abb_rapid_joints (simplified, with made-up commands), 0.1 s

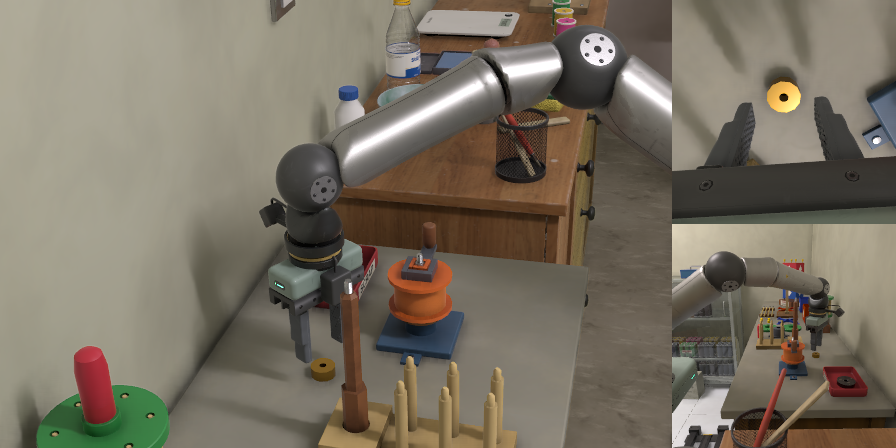R joints 19 55 61 77 -48 75 -106, 635 145 810, 0 0 -100, -51 -86 0, 48. Torso joints 345. Camera 293 1104 1518, 27 -84 -47, -96 -28 -5
MoveAbsJ [19.1,54.7,61.0,76.7,-47.9,75.3,-106.5], v10, fine, tool0;
g_MoveTo 47.5;
Set_torso [345.0];

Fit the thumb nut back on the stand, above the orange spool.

MoveAbsJ [18.8,54.7,60.2,76.9,-47.5,74.7,-103.6], v40, fine, tool0;
